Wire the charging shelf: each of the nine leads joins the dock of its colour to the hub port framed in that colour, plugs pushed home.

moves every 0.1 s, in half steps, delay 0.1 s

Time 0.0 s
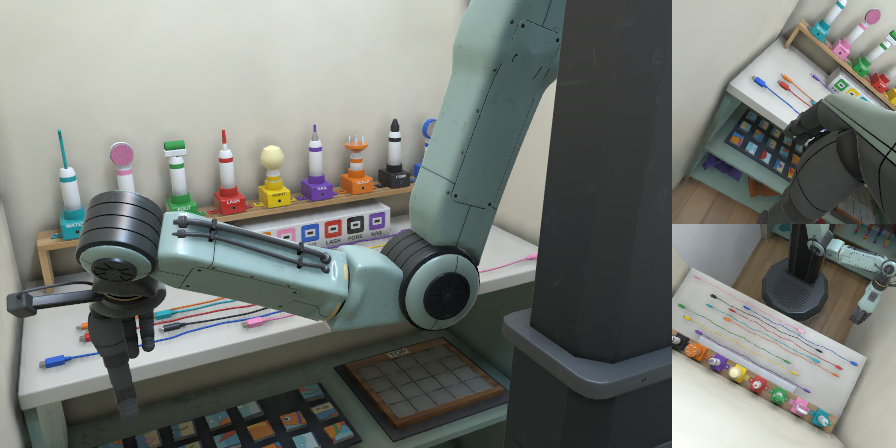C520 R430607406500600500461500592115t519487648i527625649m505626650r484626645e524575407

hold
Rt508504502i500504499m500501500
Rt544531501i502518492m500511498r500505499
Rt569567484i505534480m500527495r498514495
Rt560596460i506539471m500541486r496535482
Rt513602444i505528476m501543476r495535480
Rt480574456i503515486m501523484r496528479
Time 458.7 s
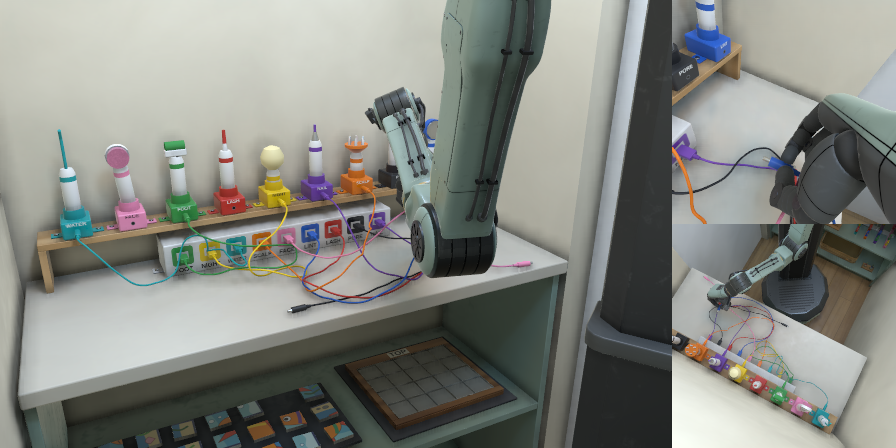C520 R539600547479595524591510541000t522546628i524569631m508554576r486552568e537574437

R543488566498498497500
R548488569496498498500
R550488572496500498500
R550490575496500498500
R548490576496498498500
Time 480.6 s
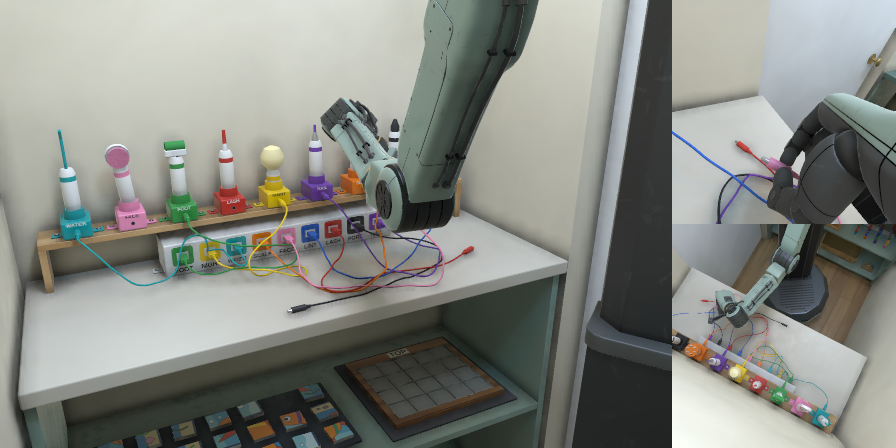C520 R539602547518592534591498459000t523543628i525566631m508554575r486552567e526566456

R414484480506476501500
R415486477506476501500
R416490476503478500500
R417492473501478502500
R415494472501478504500
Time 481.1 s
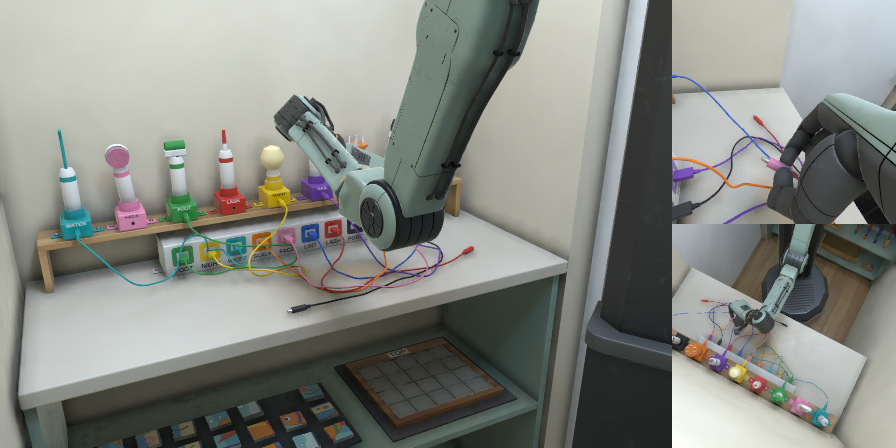C520 R514597541509590542598499480000t523543628i525566631m508554575r486552567e520569447

R417496471499478506500t504522487i505479485
R418498469498478504500t504524485i506477483
R419498466498478504500t503523486i505479484
R420500465496480505500t503521488i504481486
R420500465495480506500
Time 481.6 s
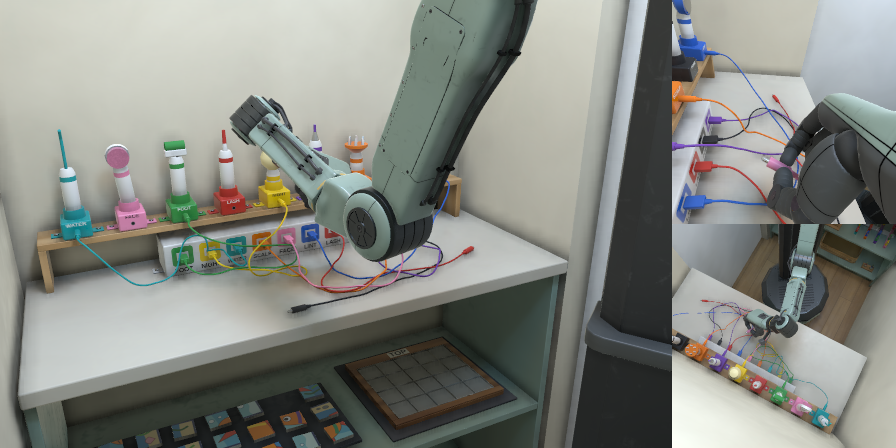C520 R491596533498591542600502501000t523544628i525566631m508554575r486552567e515569441

R419498464495480506500t504523486i505478484
R421498462495480506500t503521488i504480486
R422498461494480505500t503518490i504482488
R425498462494482505500t503521488i504480486
R436498466495484506500t503518490i504482488
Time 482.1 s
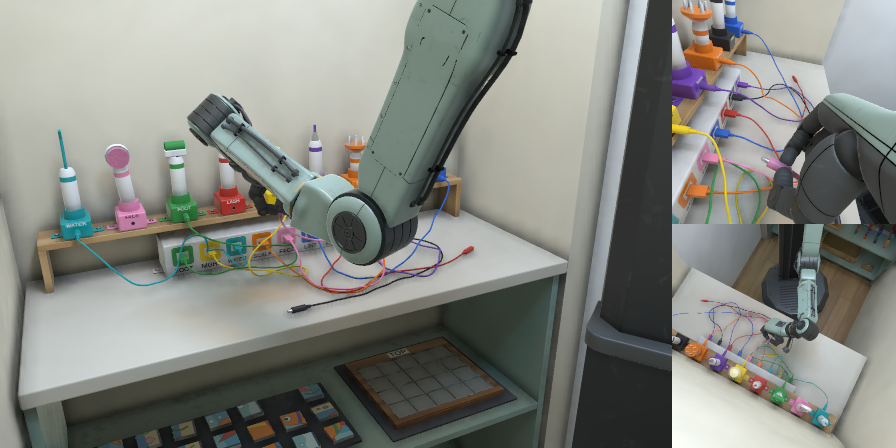C520 R468596522486592536598507520000t523544628i525566631m508554575r486552567e509569438

R448498472495486506500t503521488i505480486
R460498478495490504500t503520488
R472498484497492502500t502516491i503484489m500500499r500501499
R486500491t502512494i503488492m500500498
Rt501511495i502489493m500500499
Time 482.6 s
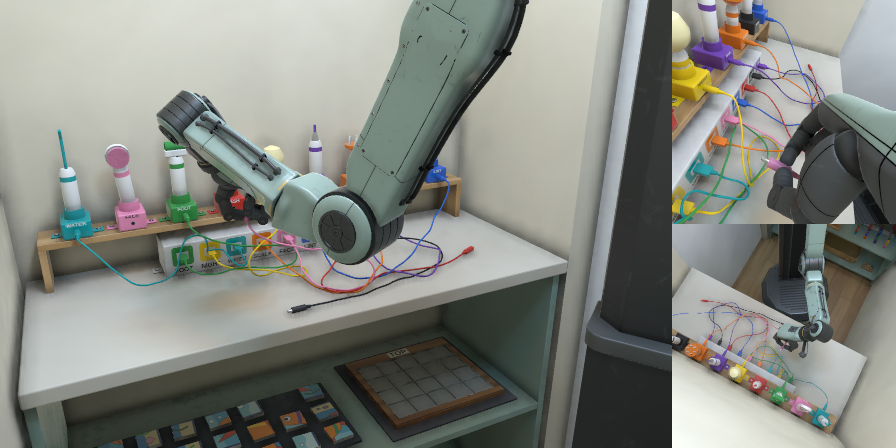C520 R454596514479593531594511531000t523543628i525566631m508554575r486552567e505568436

Rm500500501
hold
Rr500499501
hold
hold
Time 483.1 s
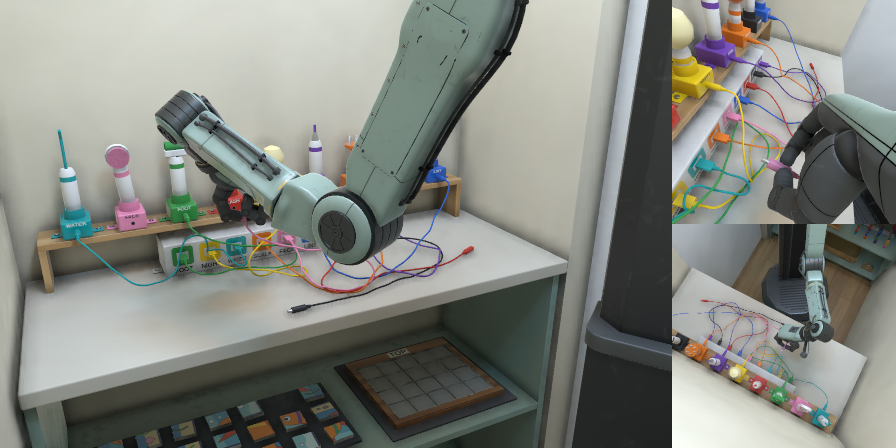C520 R453596514478593530594512531000t523543629i525566631m508554575r486553566e505568436

hold
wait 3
R483498501497498502500
R466498501495496506500
R446496501493494508500
R430496501490492510500
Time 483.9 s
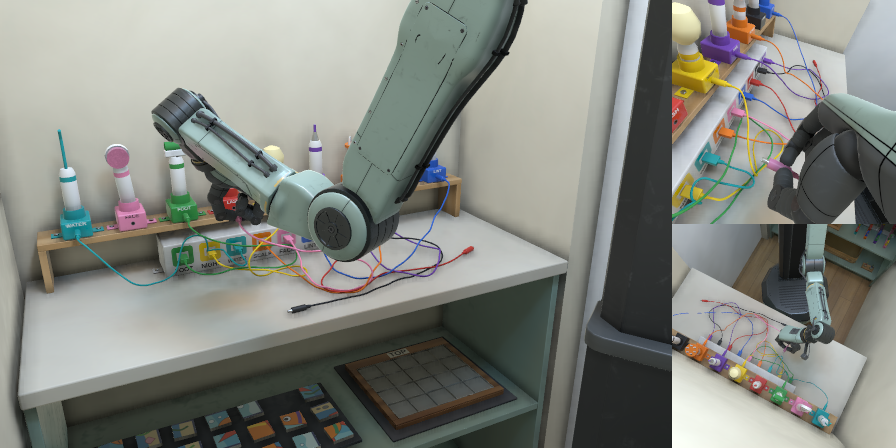C520 R451595514477593529594514532000t523543629i525566631m508555575r486552567e503566437

R417494500488490514500t503512494i503487492
R412496500487488515500t503515492i503485490
R407496501485488517500t503517490i504483488
R407496503484488515500t503520489i504481487
R406500506482490516500t503522487i504479484
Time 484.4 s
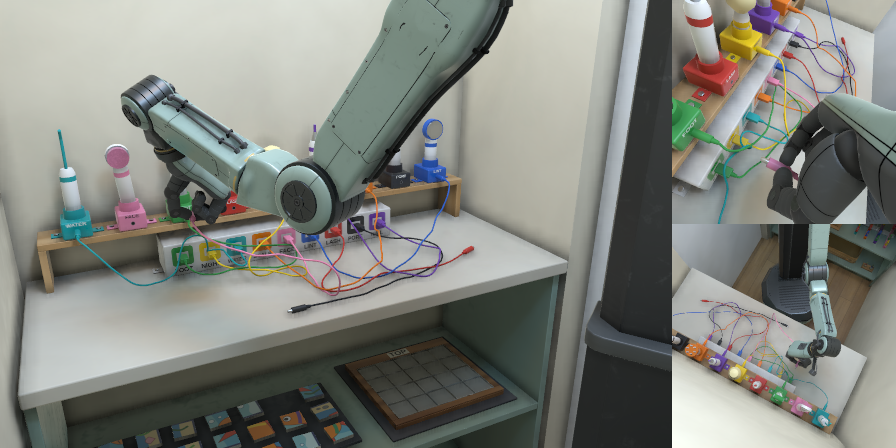C520 R426595513463592515587530538000t524543628i525566631m508555575r486552567e491558444

R410506511482490516500t503524485i505477482
R427522516484492515500
R440540521484496512500
R455542527489498509500
R468530534494500505500
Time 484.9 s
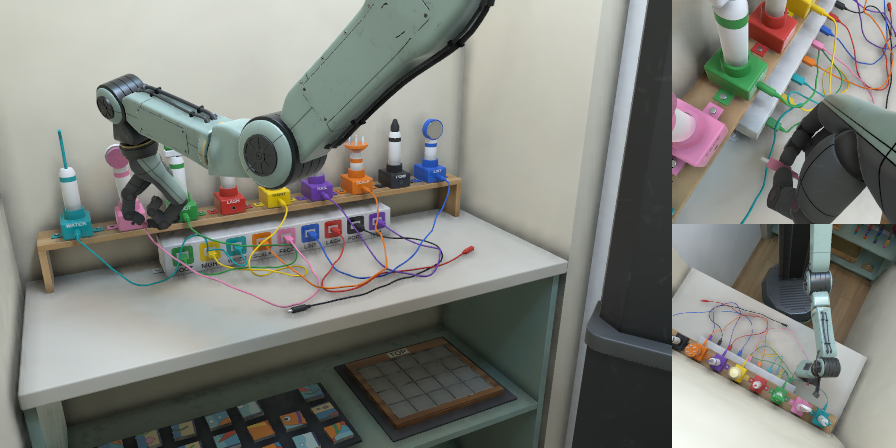C520 R404598515452588498580545539000t523543628i525566631m508555575r486552567e478544453

R478518537495500504500
R484506532
R493500523
hold
Rt503521488i504479485
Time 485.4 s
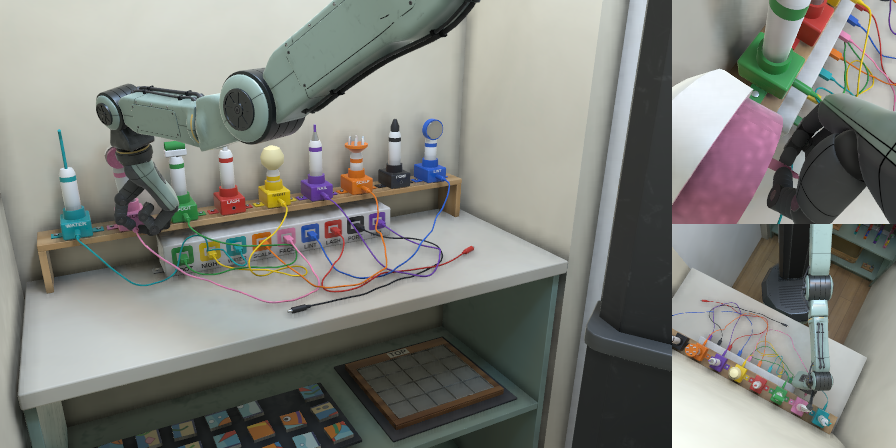C520 R397604524449586493578550537000t523544628i525566631m508555575r486552567e472532462

Rt502517491i503483488m500500498r500501498
R500500500t502513493i503487491
R500502503503502500500t501511495i502488493m500500499r500501499
R496502505507506502500m500500501r500500501
R495502506505506504500
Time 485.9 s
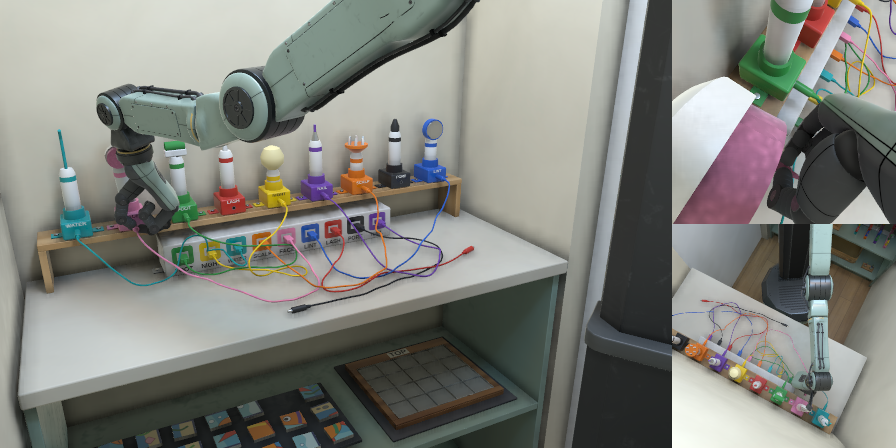C520 R397604524449586494579550537000t523543628i525566631m508555574r486552566e472532462

R496502505504504502500
R498502507
R498500507500500500500
R498498507
R496498508t502513493i499487491m500500501
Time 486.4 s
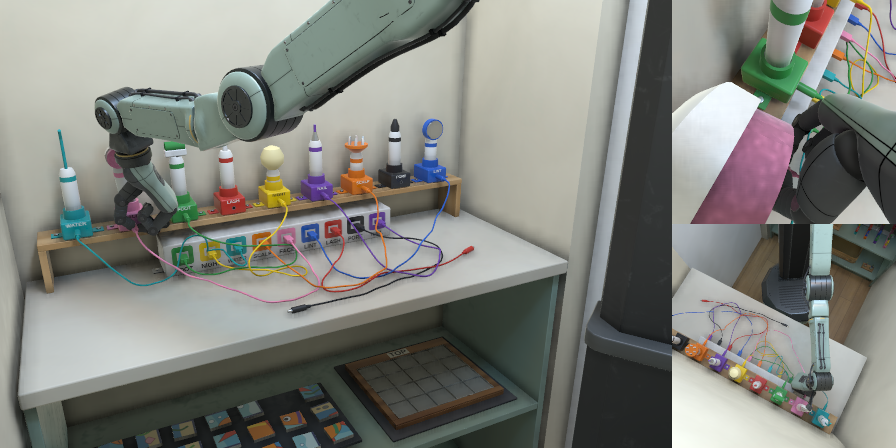C520 R395605526447585499579550536000t523543629i528565631m508555575r486552567e471531462

R495498509t504515491i500485489
R496498508t504518490i500483488
Rt505520488i501481486
Rt506522487i504479485
hold
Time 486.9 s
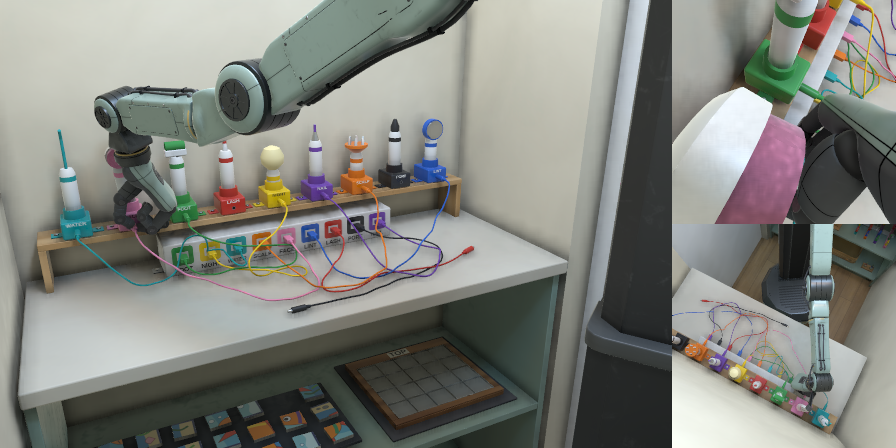C520 R395604527447585499579550536000t522543628i525566631m508555576r486552567e471529462

hold
Rt506525485i506477482
hold
Rt505521488i504480486m500500499
Rt505519490i504482488
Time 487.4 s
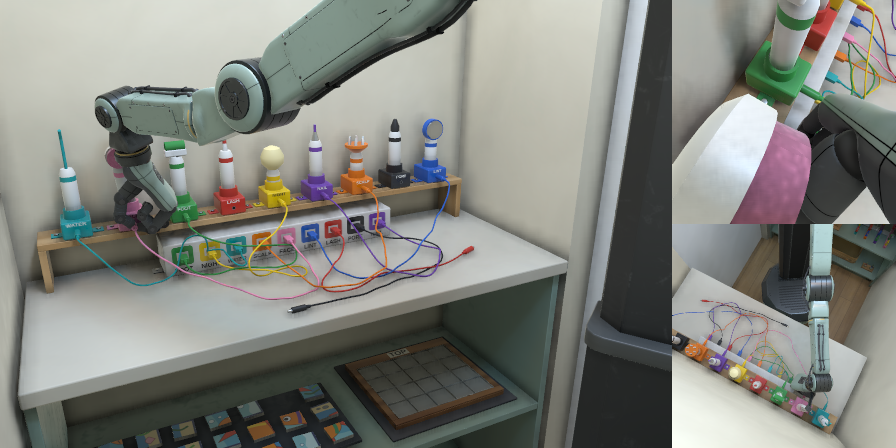C520 R395604528447585499579550536000t522543628i525566631m508555576r486552567e471529463

R498500504500504500500t506522487i505479484
R496500508500510500500t506525485i505477482m500500501
R495500509500512500500
R493500510500512500500
R494500512500510500500
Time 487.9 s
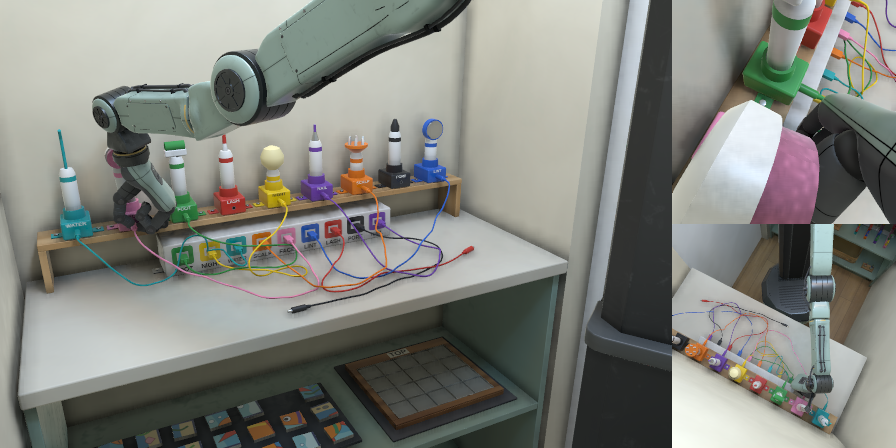C520 R394605528447585502581550531000t522543628i525566631m508555576r486552567e469525464

R497500515
R497500515501502502500
R495498516504500505500
R495500514502500506500
R495500514501500504500t504524485i505477483
